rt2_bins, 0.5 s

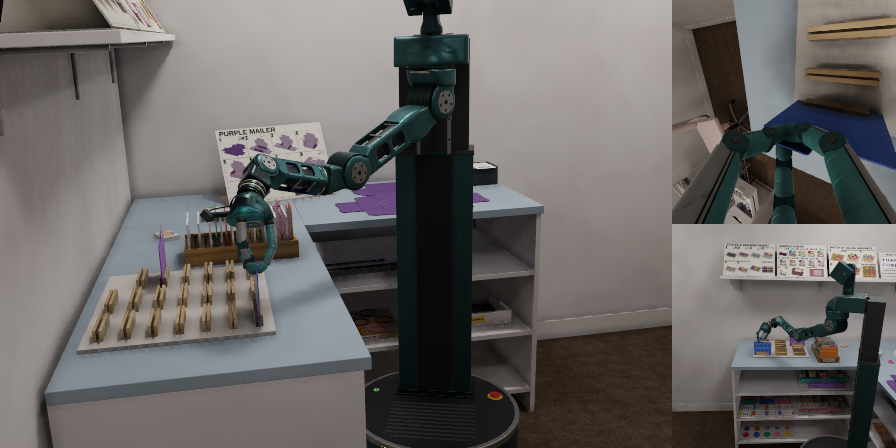R 698 -331 136, 47 17 -87, -88 21 -43, 0, tips 0 -6 152, 6 3 151, -8 5 152. Base. Camera 2063 117 603, -95 -19 -26, -18 98 -4

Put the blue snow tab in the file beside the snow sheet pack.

0 128 128 178 128 128 128 200 128 128 128 128 128 129 127 128 128 128 128 128
